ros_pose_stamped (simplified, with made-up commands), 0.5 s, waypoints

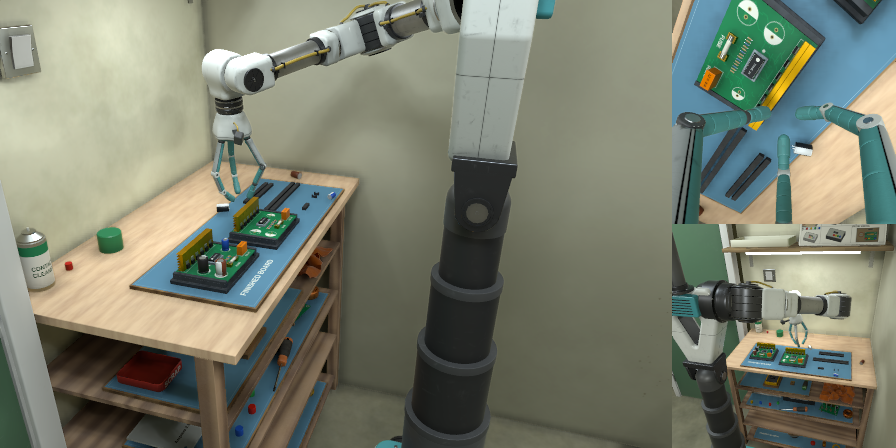R 543 -255 89, -1 -11 -99, 99 10 -2, 32, tips 0 -24 199, 19 11 199, -19 11 199. Base. Camera 17 828 567, 23 -88 -42, -96 -27 3
pose: {position: {x: 0.5426, y: -0.2550, z: 0.0886}, orientation: {x: 0.670, y: 0.740, z: -0.044, w: 0.034}}
gripper: {position: 0.0318}
thumb: {thumb_x: 0.0000, thumb_y: -0.0235, thumb_z: 0.1994}
index: {index_x: 0.0187, index_y: 0.0107, index_z: 0.1990}
middle: {middle_x: -0.0189, middle_y: 0.0107, middle_z: 0.1992}
base: {forward: 0.0000, left: 0.0000, turn_left: 0.000}

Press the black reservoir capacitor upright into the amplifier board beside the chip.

pose: {position: {x: 0.5964, y: -0.3060, z: 0.0688}, orientation: {x: 0.540, y: 0.839, z: -0.060, w: -0.024}}
gripper: {position: 0.0339}
thumb: {thumb_x: 0.0000, thumb_y: -0.0236, thumb_z: 0.1997}
index: {index_x: 0.0206, index_y: 0.0117, index_z: 0.1995}
middle: {middle_x: -0.0208, middle_y: 0.0116, middle_z: 0.1997}
base: {forward: 0.0003, left: -0.0003, turn_left: 0.001}
